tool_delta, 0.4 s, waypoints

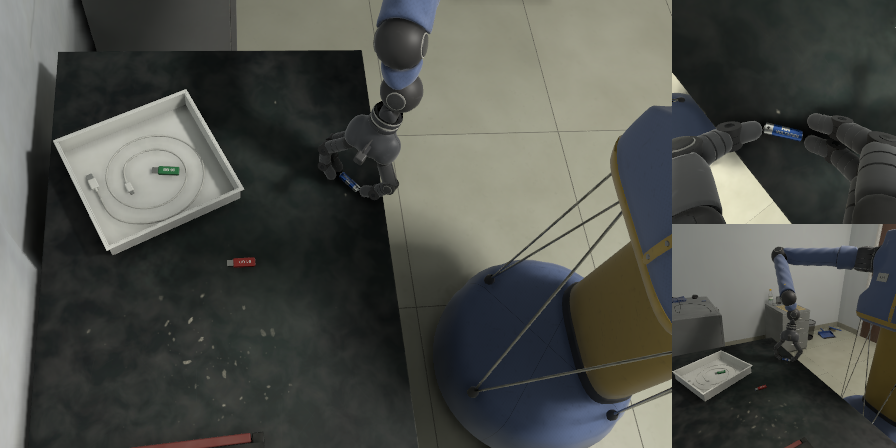R 176 1247 674, -23 95 -21, -83 -8 55, 54, tips 0 -39 163, 15 38 165, -15 38 166. Camera 1960, 11 90 42, 99 -12 0

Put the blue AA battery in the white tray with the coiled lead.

R499501507499500500474t500510498i500493499m500493499
